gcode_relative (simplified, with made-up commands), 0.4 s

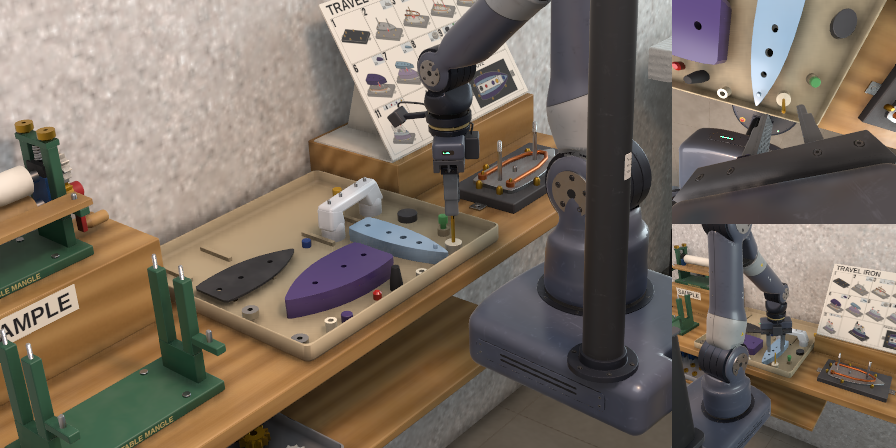R 334 -3 94, 0 -1 -100, 63 -77 0, 38. Base. Camera -758 1189 850, 68 -59 -44, -68 -73 -8

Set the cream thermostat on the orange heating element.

G91 G1 X0.9 Y0.5 Z-47.0
